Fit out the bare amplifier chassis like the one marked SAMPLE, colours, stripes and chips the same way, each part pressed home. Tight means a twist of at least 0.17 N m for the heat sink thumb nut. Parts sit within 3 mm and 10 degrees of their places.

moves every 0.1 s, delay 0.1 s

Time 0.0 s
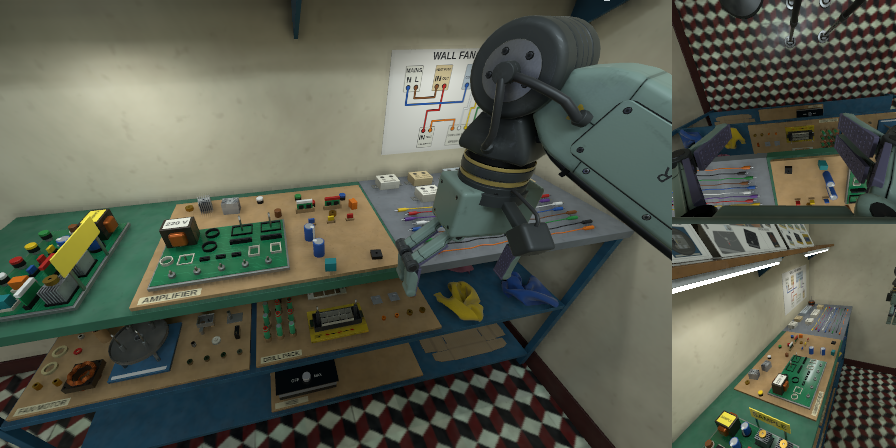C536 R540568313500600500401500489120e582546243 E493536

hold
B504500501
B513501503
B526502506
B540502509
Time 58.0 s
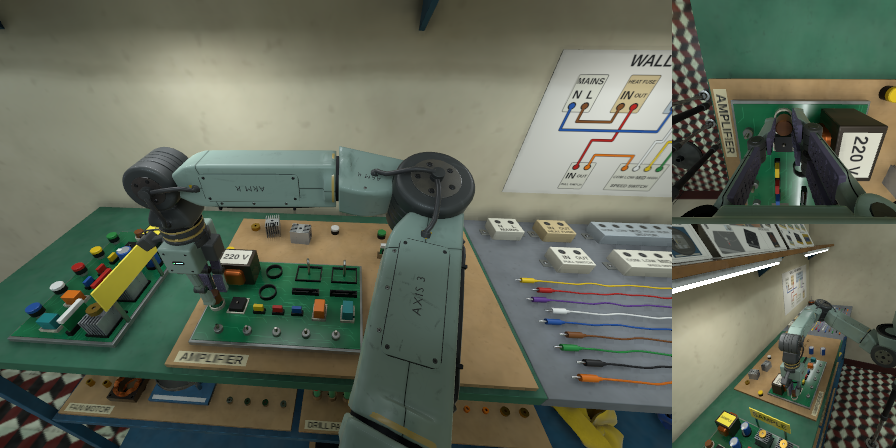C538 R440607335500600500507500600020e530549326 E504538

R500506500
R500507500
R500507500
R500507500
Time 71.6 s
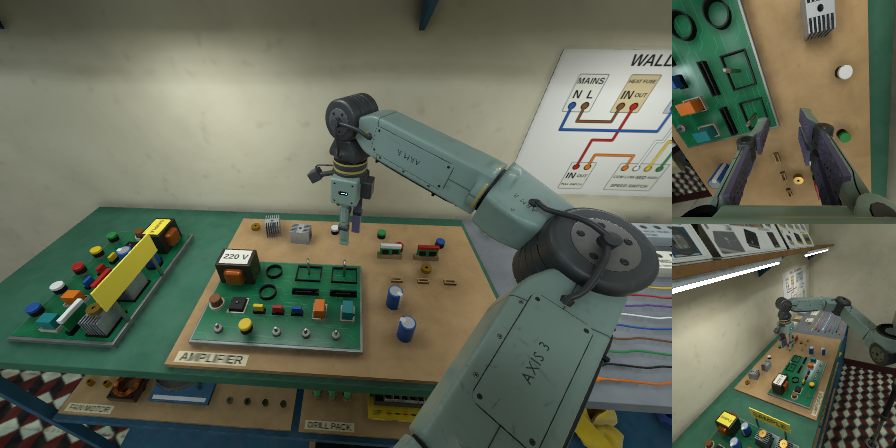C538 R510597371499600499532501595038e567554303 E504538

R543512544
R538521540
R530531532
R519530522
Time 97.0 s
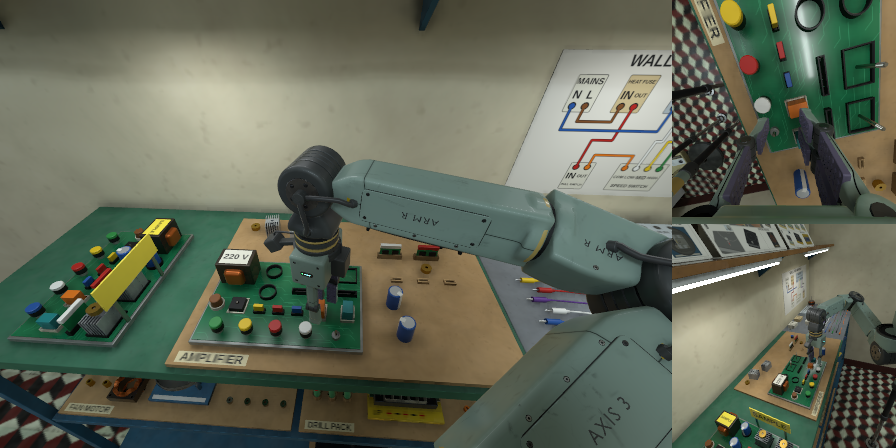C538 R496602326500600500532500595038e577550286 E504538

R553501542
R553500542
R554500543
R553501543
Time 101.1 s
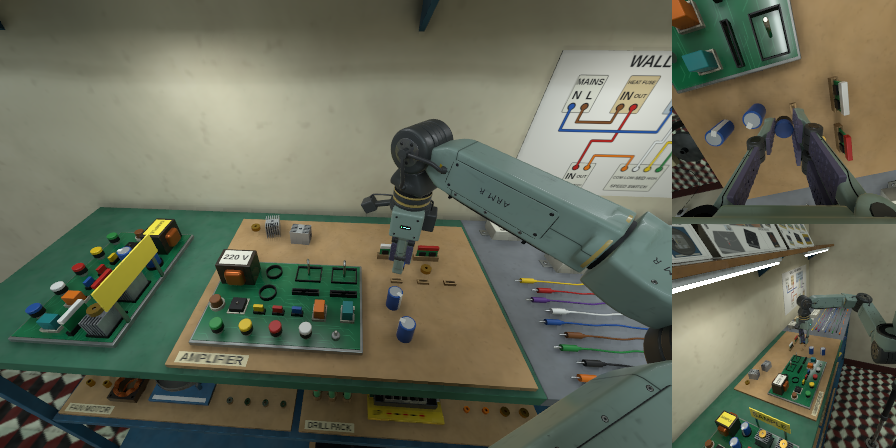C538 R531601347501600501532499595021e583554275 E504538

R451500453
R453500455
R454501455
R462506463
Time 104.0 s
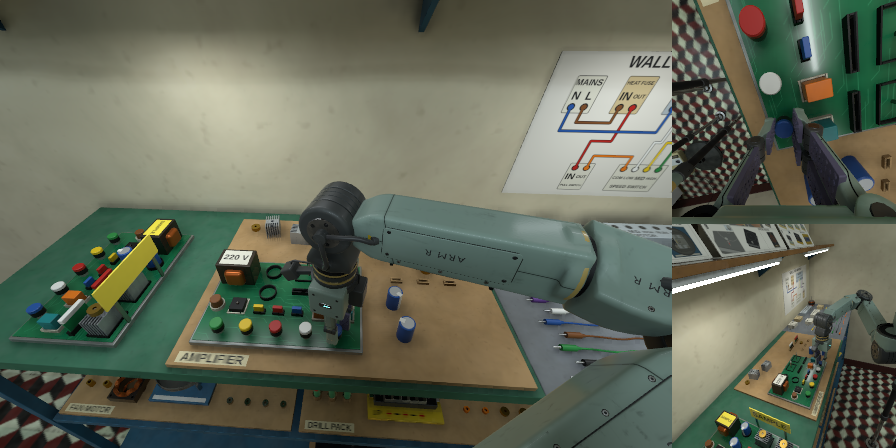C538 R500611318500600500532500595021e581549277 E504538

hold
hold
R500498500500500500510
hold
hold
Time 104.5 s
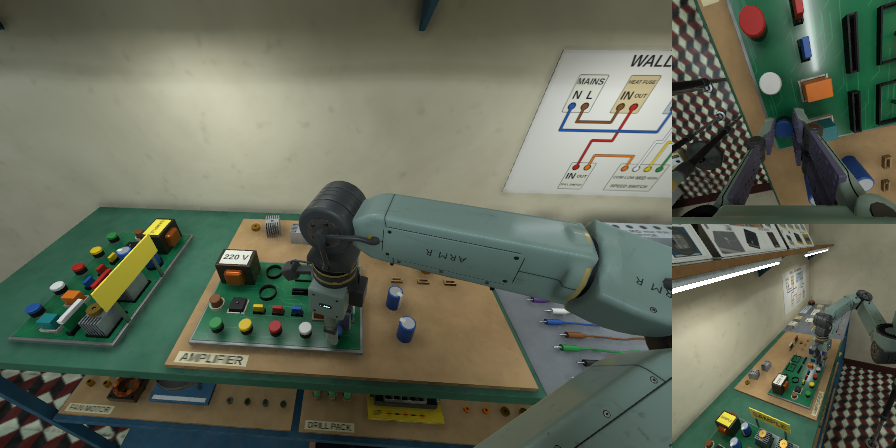C538 R500611317500600500532500595022e581549276 E504538

hold
R500496500
R500488500
R501483502500499500494
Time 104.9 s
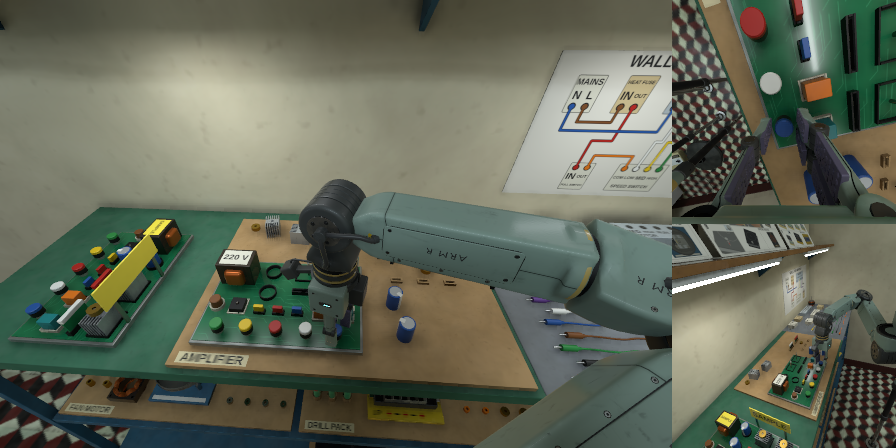C538 R500610317500600500532500595031e581549276 E504538

R504482506
R510487517500498500500
R518494530500496500500
R525500542499494500500
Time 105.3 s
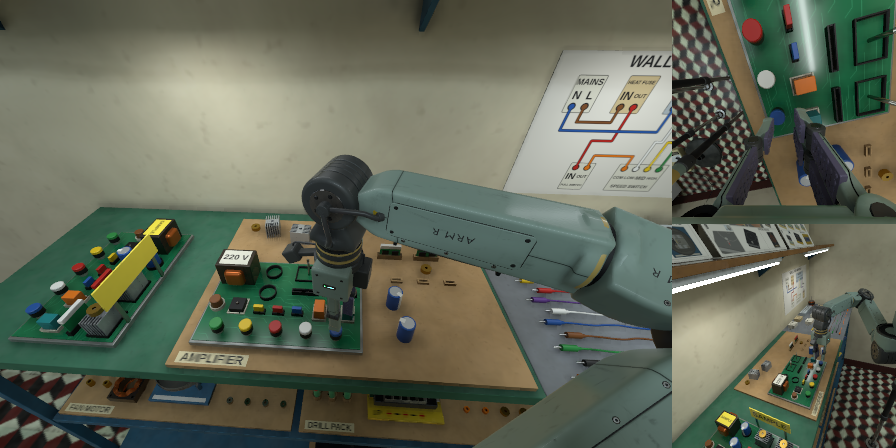C538 R503602321500600500530500595025e581547276 E504538

R531501551500493500500
R533500555501493500500
R534500556501493499500
R534501555501493499500
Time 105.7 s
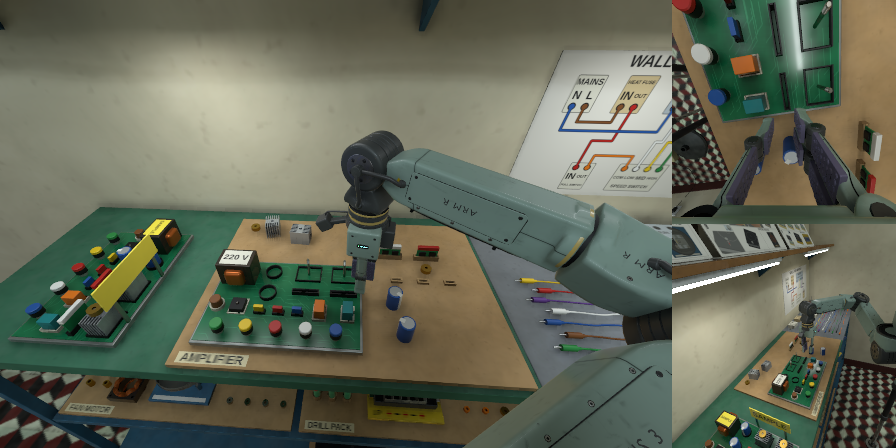C538 R515602342499600500521501598025e581553280 E504538

R534501557501492499500
R530501550501493499500
R524502540501495499500
R517505528501496499500
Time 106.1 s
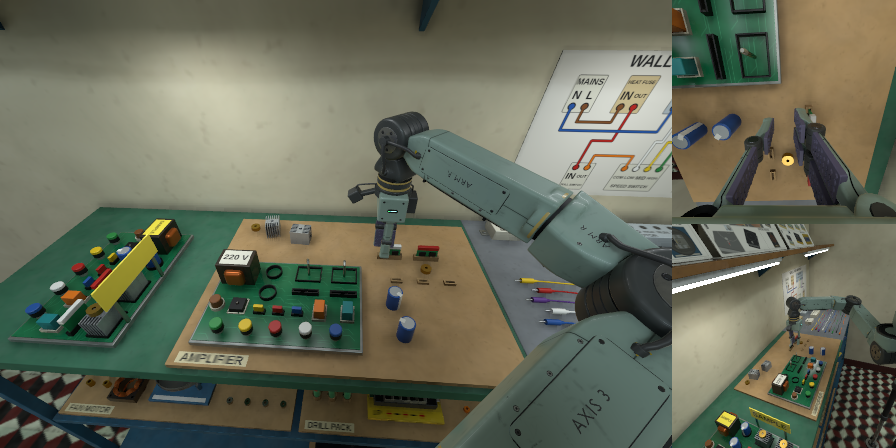C538 R529603365499600499510501599025e577556290 E504538

R508509515
R503509506
hold
R500501500501500500500
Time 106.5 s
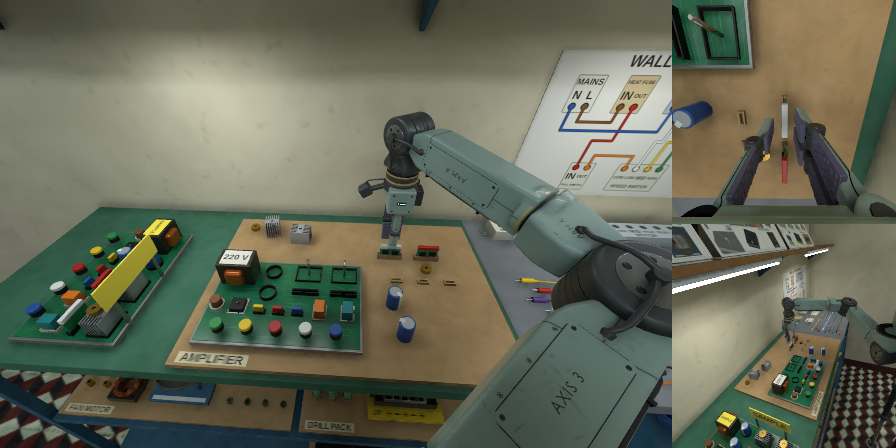C538 R534606373500600499507501600025e575559294 E504538

hold
hold
hold
R501504500
R501507501
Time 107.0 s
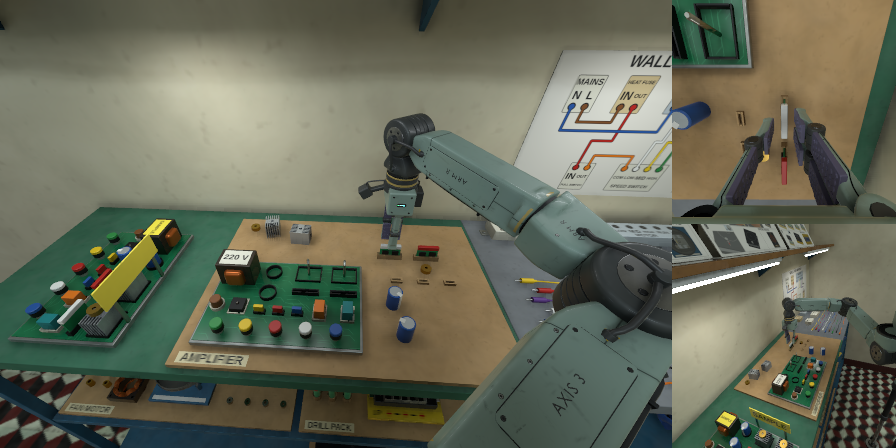C538 R534606373500600500507500600025e575559294 E504538

R501510501
R500509500500500500475
R500506500
R500503500
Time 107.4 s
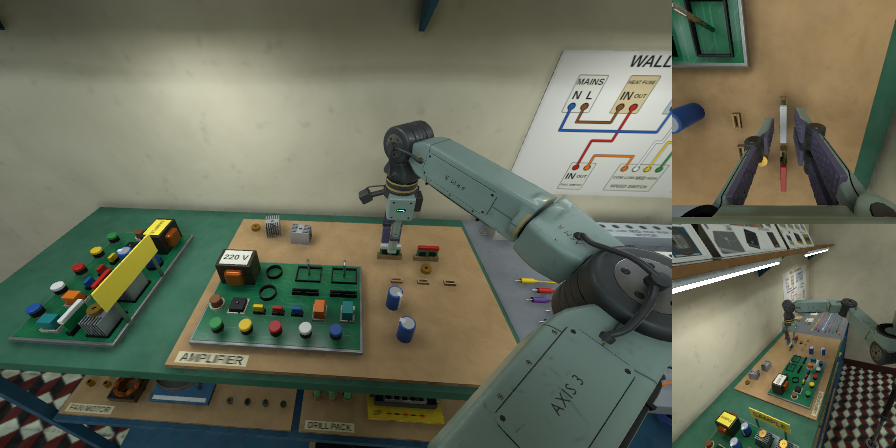C538 R534610373500600500507500600025e576561294 E504538

hold
hold
hold
R500491500
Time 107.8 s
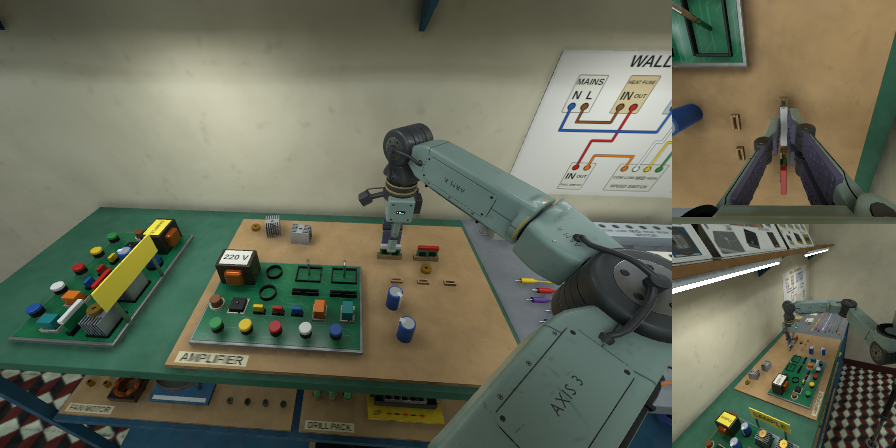C538 R534610373500600500507500600009e576561294 E504538

R498481498
R492471492
R485469483
R473478470
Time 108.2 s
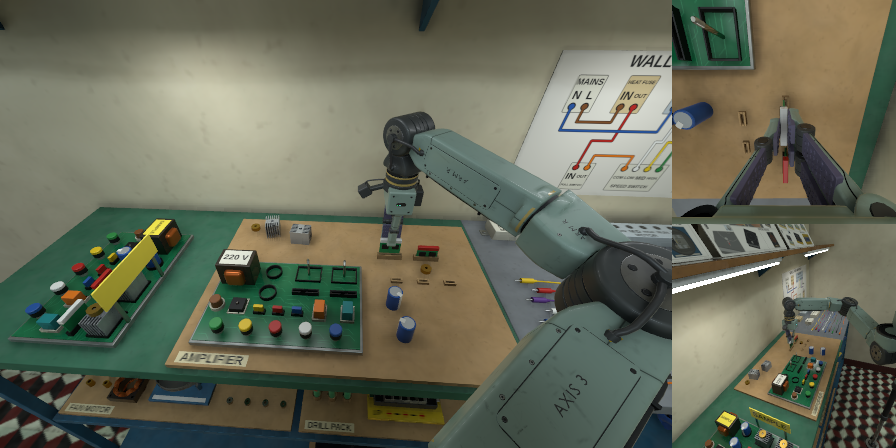C538 R533603372500600500507500600008e575557293 E504538

R462490459
R456498453
R456501453
R462504458
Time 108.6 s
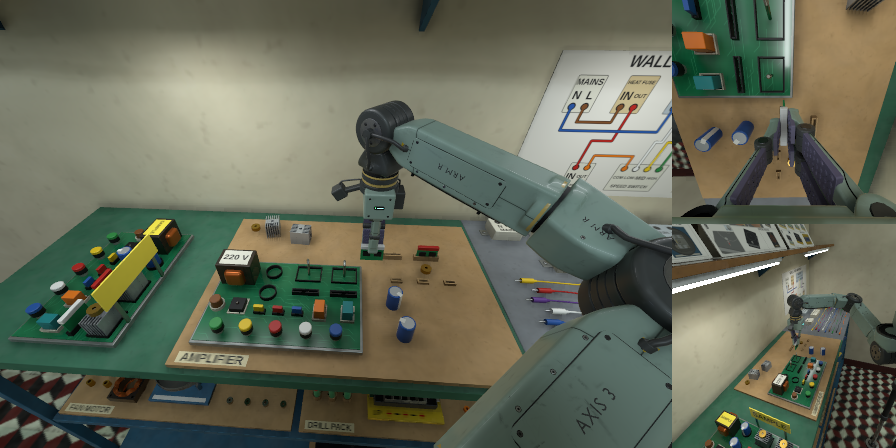C538 R518597356501600501507499600008e576552288 E504538

R470508467
R482513481
R491515491
R497510497
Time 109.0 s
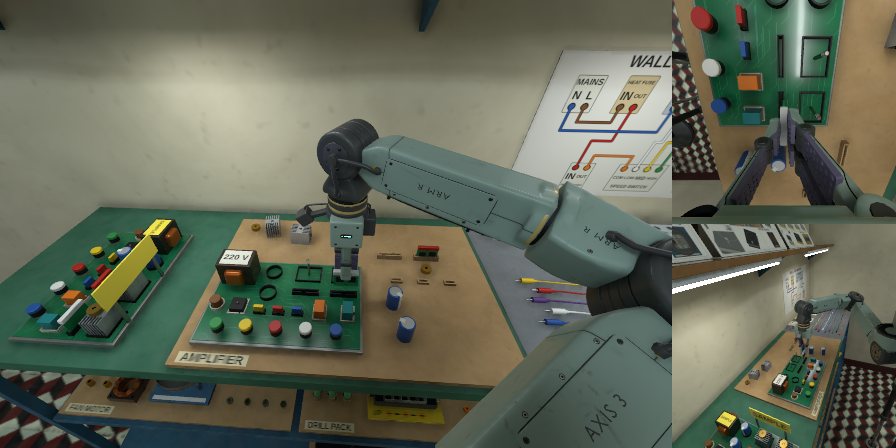C538 R505600342501600501507499600008e576551287 E504538

hold
hold
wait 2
R501501501500499500500
hold
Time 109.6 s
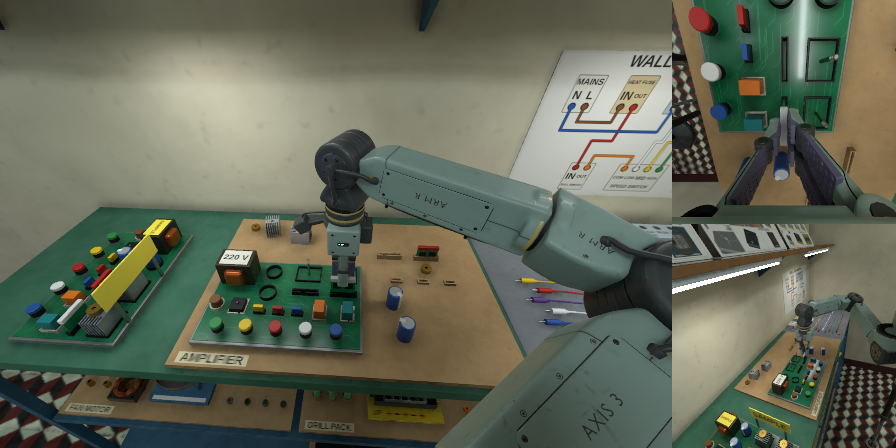C538 R504603341500600500507500600008e577552287 E504538

R501503500
R501505500
R500507500
R500508500
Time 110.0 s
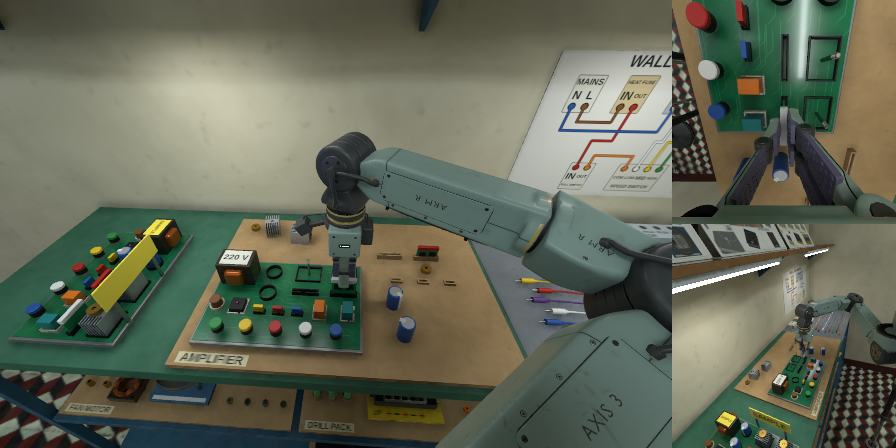C538 R505604341500600500506500600008e577553287 E504538

R500509500
R500510500
R500511500
R500512500
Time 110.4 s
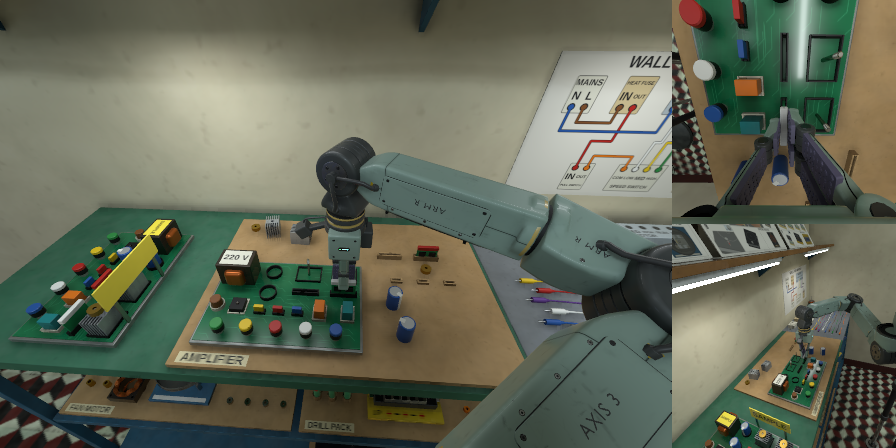C538 R505606341500600500506500600008e577554288 E504538

R501510500
R501511500
hold
R500510500
R500505500
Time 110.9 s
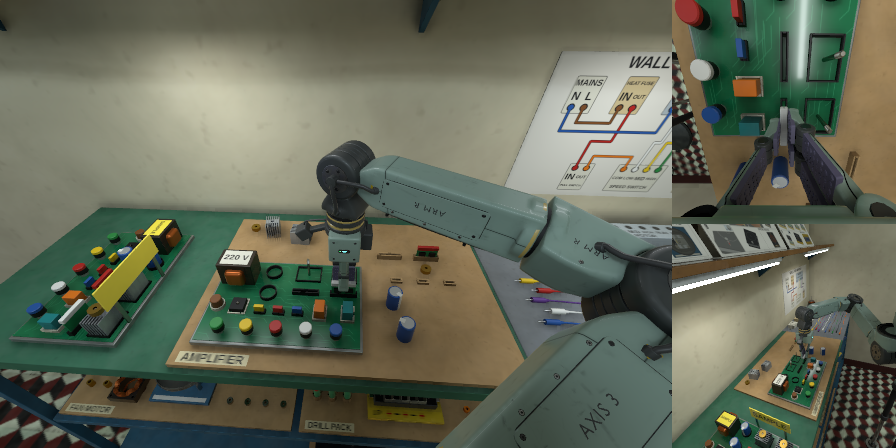C538 R505607341500600500506500600008e577554288 E504538

R500500500
R500499500
hold
hold
R500499499500500500510
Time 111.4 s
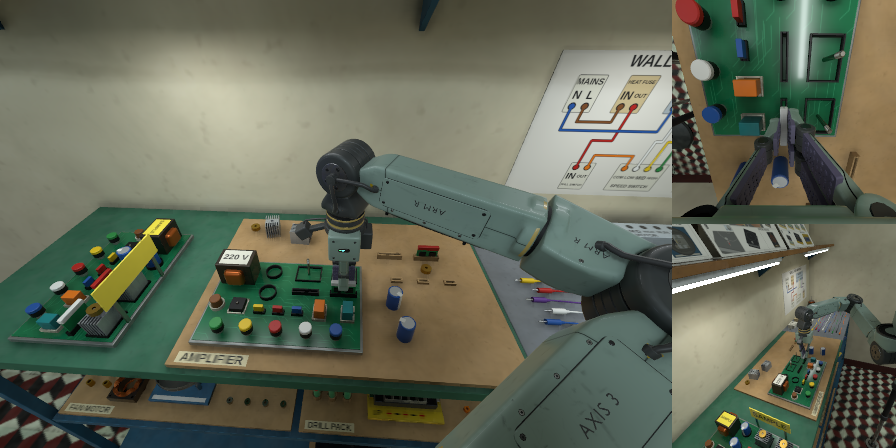C538 R505606341500600500506500600008e577554288 E504538

hold
hold
hold
hold
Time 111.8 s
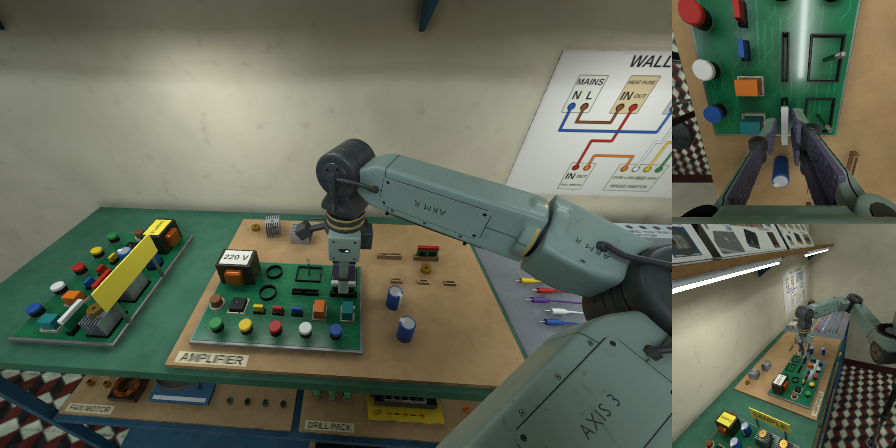C538 R505606341500600500506500600018e577554288 E504538

hold
R500496500
R500489501
R502484502500500500507
R506483503
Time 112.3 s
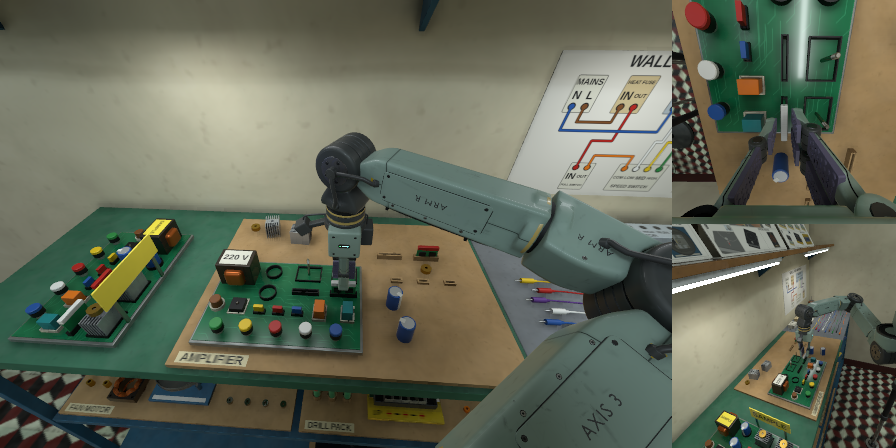C538 R505603341500600500506500600018e577553287 E504538

R515487509
R527494516
R539499524
R549501529
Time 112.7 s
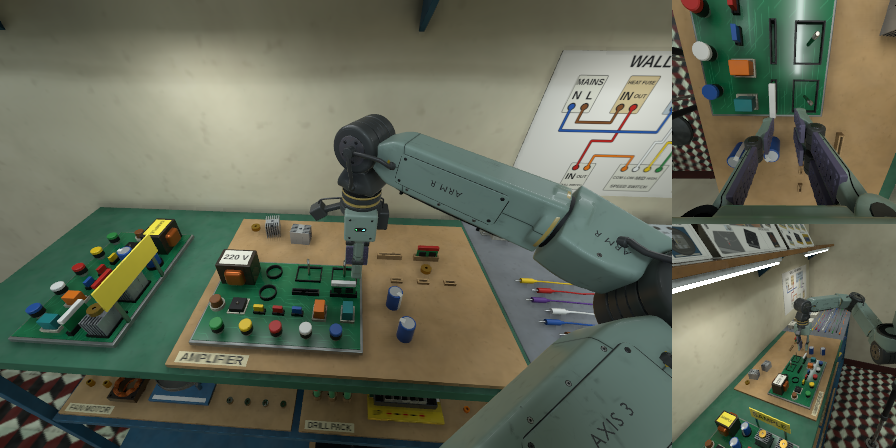C538 R513598346500600500506500600025e578552285 E504538

R554501532
R555500532
R555500532501501499500
R554501532
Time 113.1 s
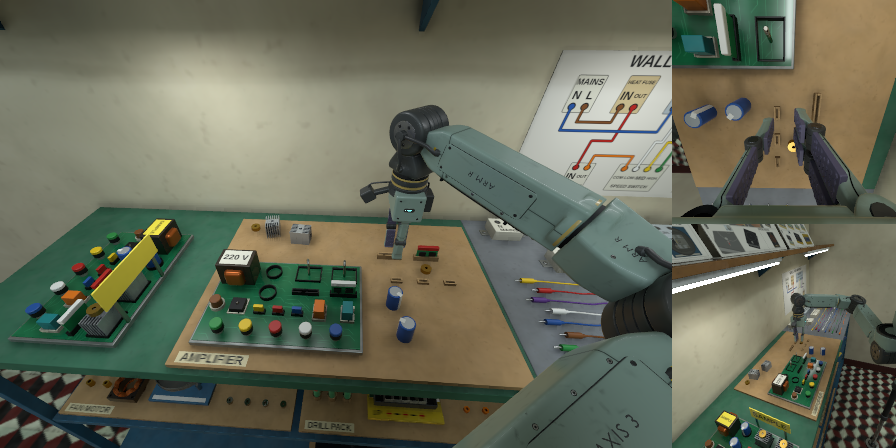C538 R536598360499600499506501600025e580556283 E504538

R546506528
R536513522
R524517515
R512516508
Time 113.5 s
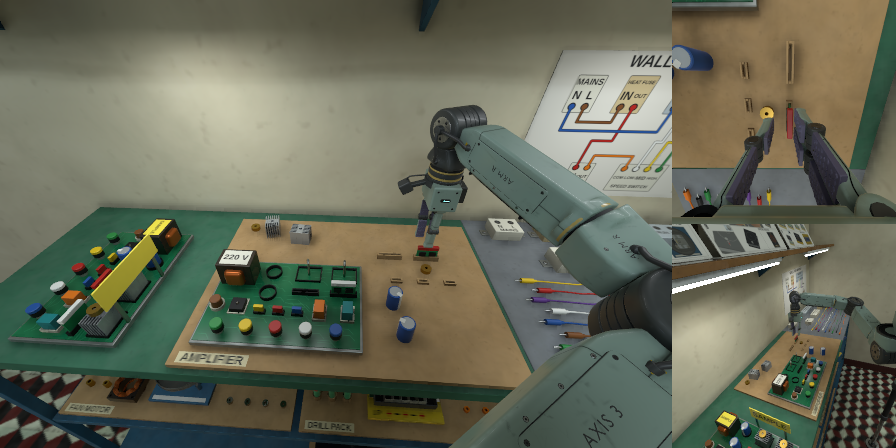C538 R555602370499600500507501600025e580559285 E504538

R504511503
hold
hold
R500500500500500500500
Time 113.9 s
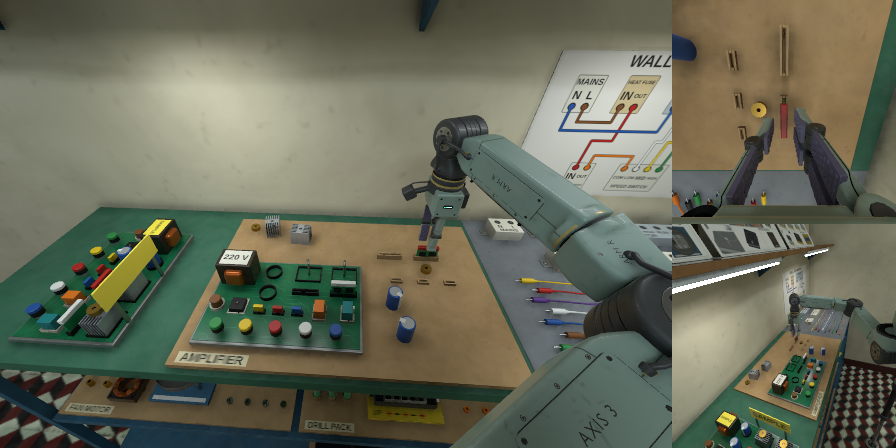C538 R557606371500600500507500600025e581561286 E504538

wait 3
R500504501
R500507501
R500509500
R500509500500500500475
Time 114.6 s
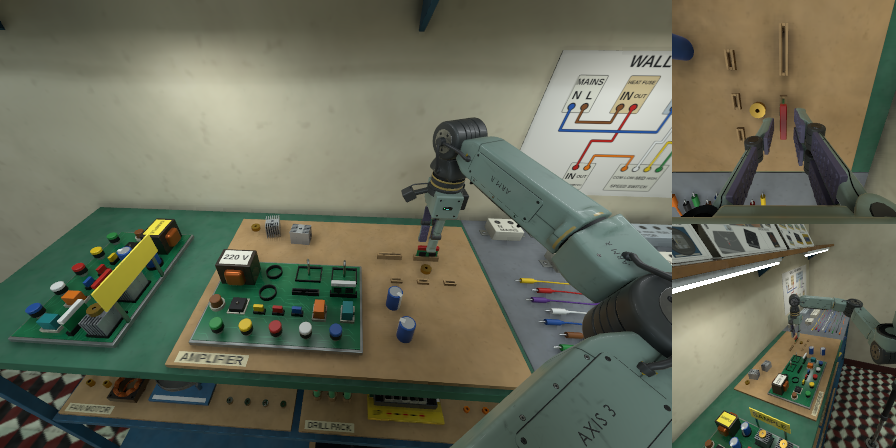C538 R557607372500600500507500600025e581562286 E504538

R500507500
R500504500
hold
hold
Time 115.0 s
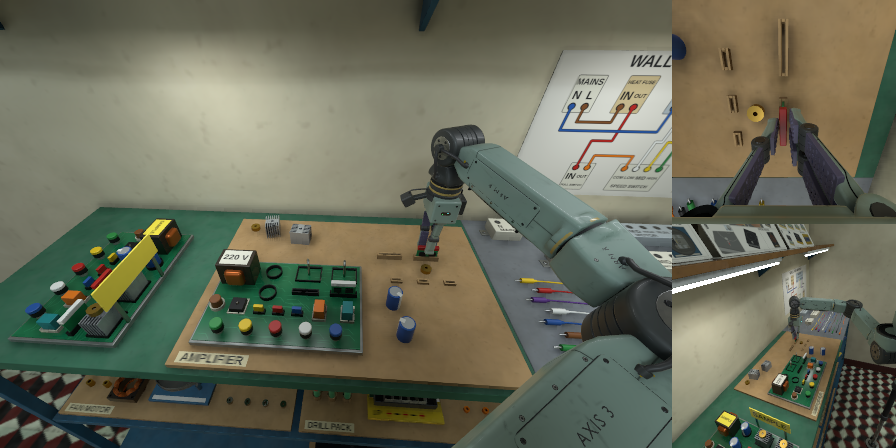C538 R557610372500600500507500600009e581563286 E504538

hold
R500492500
R498482499
R491467496
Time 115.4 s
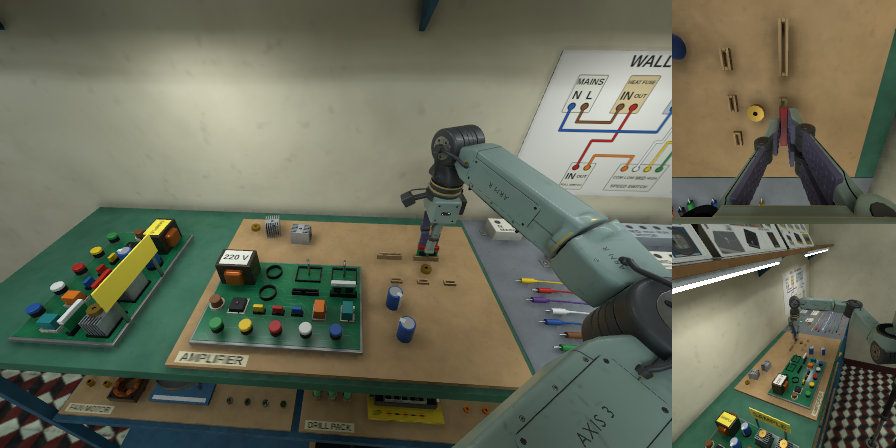C538 R557609372500600500507500600008e581563286 E504538

R481459492
R466460486
R454470481
R444482477
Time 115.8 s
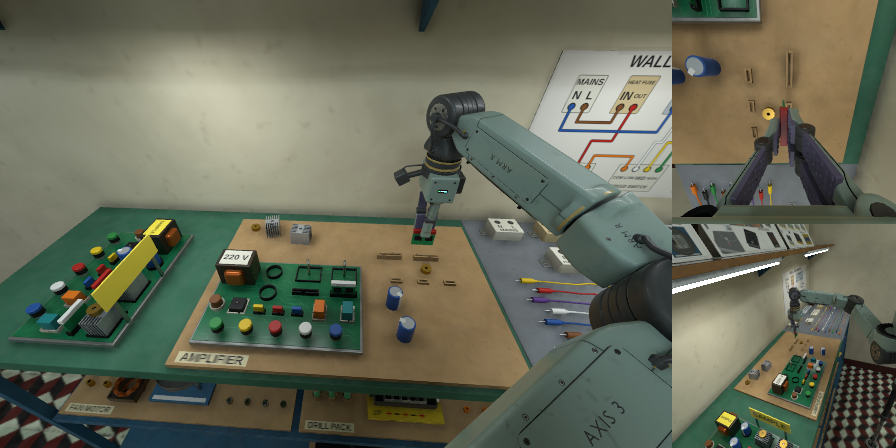C538 R548594368500600500507500600008e579555286 E504538

R441494476
R440500476
R438500475
R439500475
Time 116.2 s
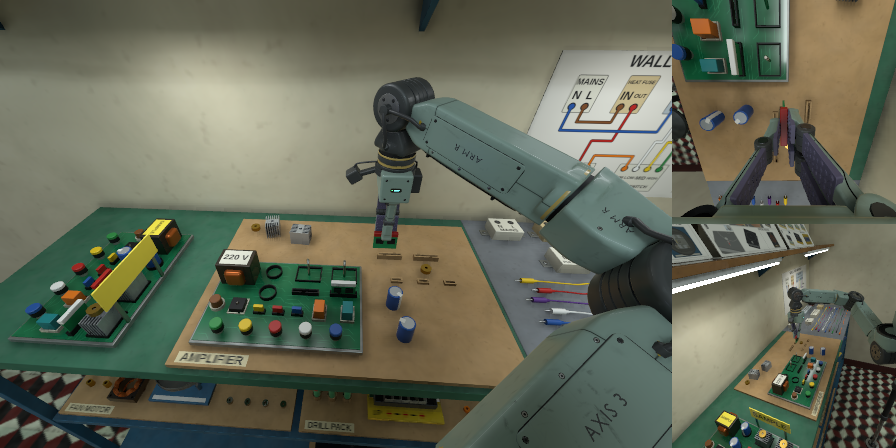C538 R524589358501600501507499600008e576549287 E504538

R439501476
R442506477
R445512478
R458522483
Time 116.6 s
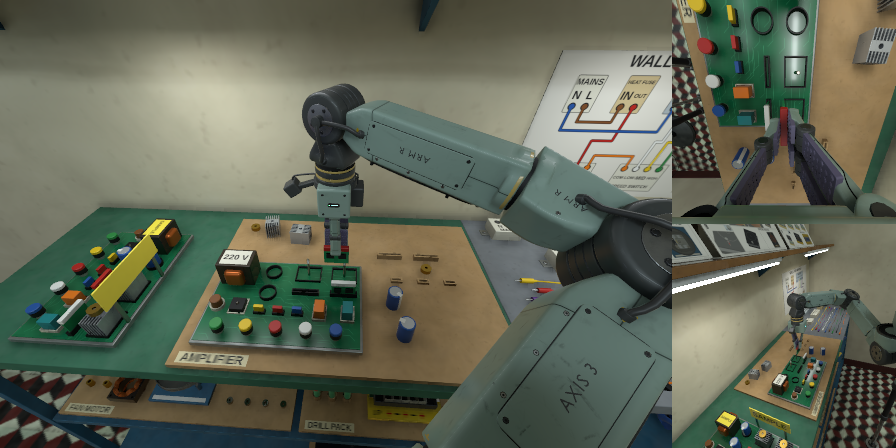C538 R498590348501600500507500600008e569545295 E504538

R471530488e492512517
R485527494e499523515
R495518498e502520509
R499509500
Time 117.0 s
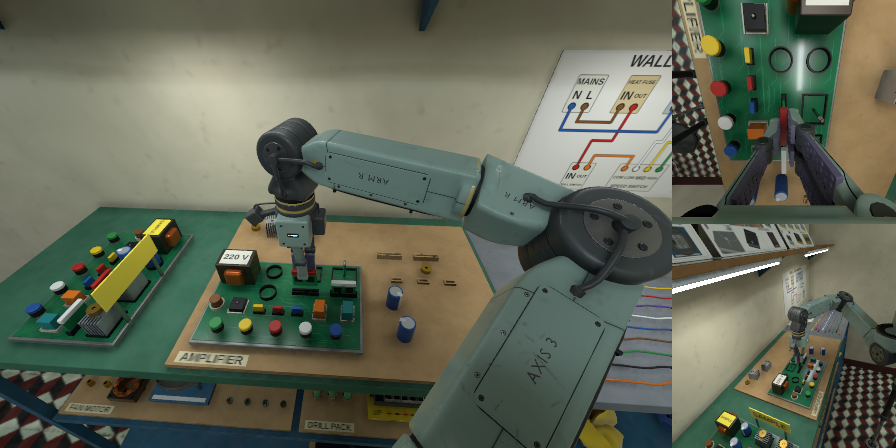C538 R485600342500600500507500600008e565548302 E504538

R500503500
hold
R500500500
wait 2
R501501500
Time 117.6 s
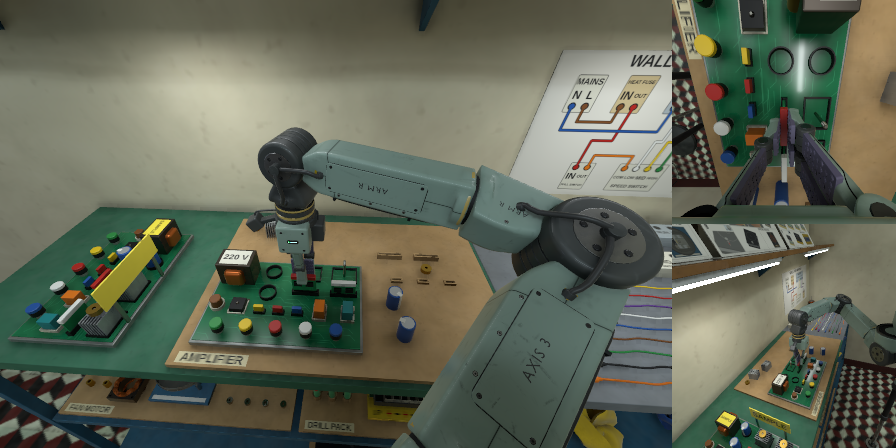C538 R484603342500600500507500600008e565551303 E504538

R502502501
R501503501
R500504500
R500506500
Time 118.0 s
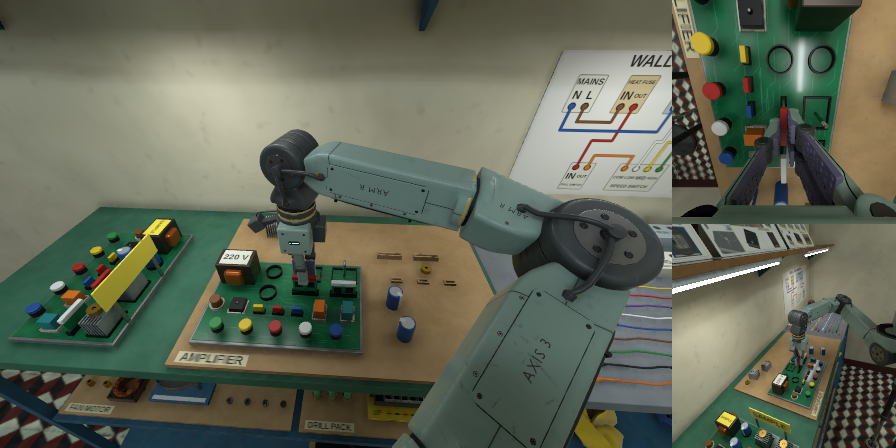C538 R485604342500600500507500600008e566551303 E504538

R500508500
R500509500
R500510500
R500511500
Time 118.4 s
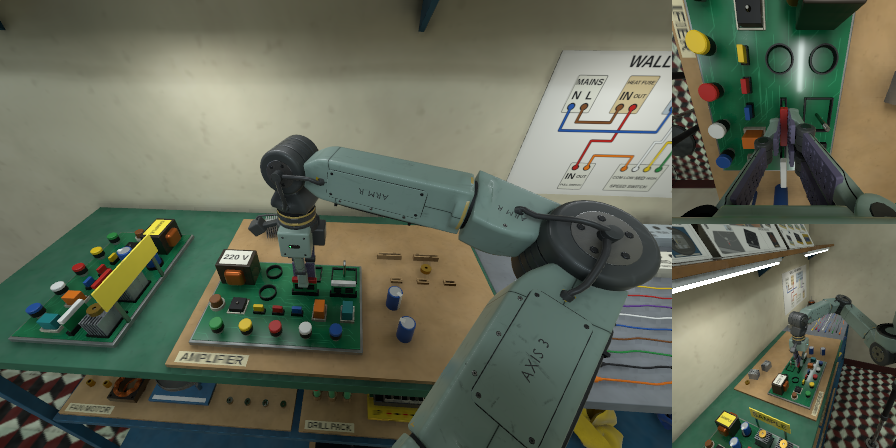C538 R485605343500600500507500600008e566552303 E504538

R500512500
R500510500
R500511500
hold
R500510500
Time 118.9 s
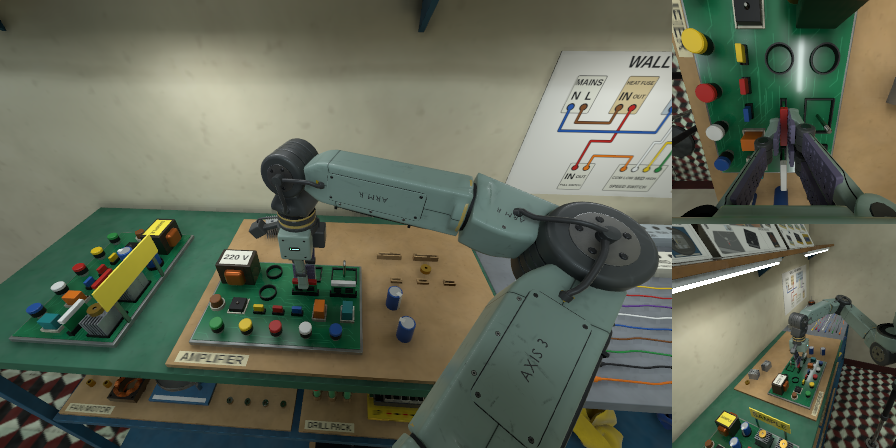C538 R485607343500600501507499600008e566553304 E504538

R500505500
R500500500
hold
R500499500
hold
